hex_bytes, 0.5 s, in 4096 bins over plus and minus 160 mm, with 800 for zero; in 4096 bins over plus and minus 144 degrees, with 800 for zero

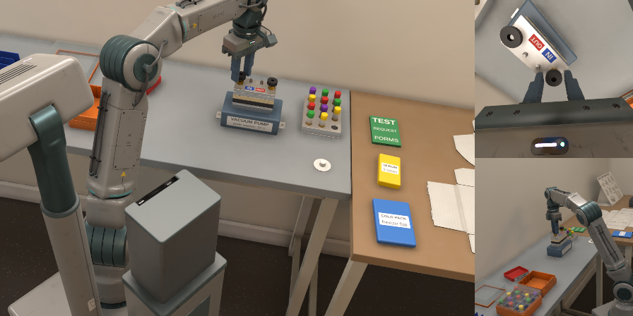R 80 778 1095, 0 100 -1, -72 -1 -69, 34. Base. Camera 931, 6 70 71, 100 -9 0

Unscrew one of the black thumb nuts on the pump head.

8007FF8007FE803A87BD6800800800
